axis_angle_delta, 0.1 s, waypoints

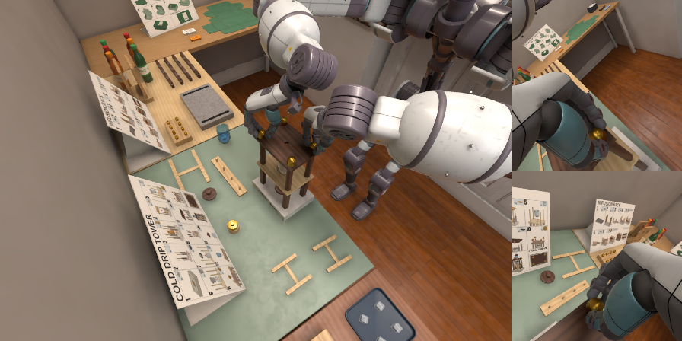R 759 -105 328, 0 1 -100, 48 -88 -1, 14, tips 21 41 152, 34 76 154, 9 74 154. L 674 30 329, 1 -1 -100, 37 93 0, 15, tips 22 -41 153, 33 -76 154, 9 -76 154. Base. Camera 1063 317 861, -31 -49 -82, -81 58 -4

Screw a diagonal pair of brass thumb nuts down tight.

right position: 0.0 0.0 0.2; rotation: -0.10 0.01 -1.00 7.5; gripper: 0.1; thumb: 0.4 2.2 -0.7; index: -0.2 -1.2 -0.4; middle: -0.1 -0.9 -0.4
left position: -0.1 -0.2 0.1; rotation: 0.05 0.09 -0.99 7.5; gripper: 0.0; thumb: -0.1 -1.9 -0.6; index: -0.1 0.9 -0.3; middle: 0.0 0.9 -0.4
base: 0.0 0.0 0.1
